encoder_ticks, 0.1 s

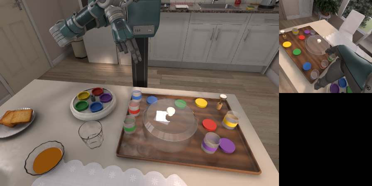R joints 76 47 -52 121 73 -87 60, 488 -55 270, -9 27 -96, 98 22 -3, 96, tips 15 -12 123, 24 105 124, 6 106 125, -10 40 67, -22 39 60. Torso joints 600. Base. Camera 1075 -61 529, -77 3 -63, 6 100 -2
2908,2580,1461,3421,2882,1057,2730,96,15,-12,123,24,105,124,6,106,125,-10,40,67,-22,39,60,600,0,0,2048

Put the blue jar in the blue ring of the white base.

2982,2557,1370,3421,2851,1036,2739,96,15,-12,123,24,105,124,5,106,125,-10,40,66,-21,39,60,600,0,0,2048
